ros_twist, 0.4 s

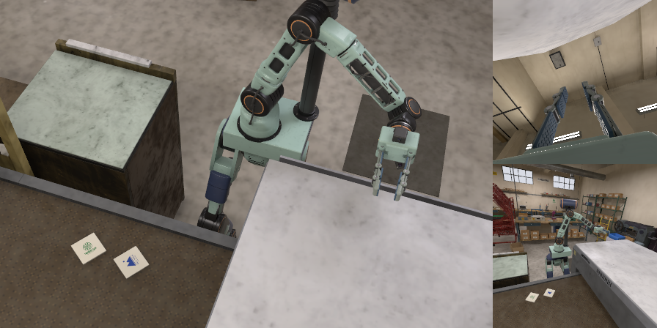R 415 410 485, 100 -2 8, 1 100 9, 37. Camera 1256 268 1589, -58 -14 -80, -30 95 5

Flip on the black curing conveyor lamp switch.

twist: {linear: {x: -0.251, y: 0.117, z: -0.089}, angular: {x: -0.42, y: 0.07, z: -0.06}}
gripper: {position: 0.037}
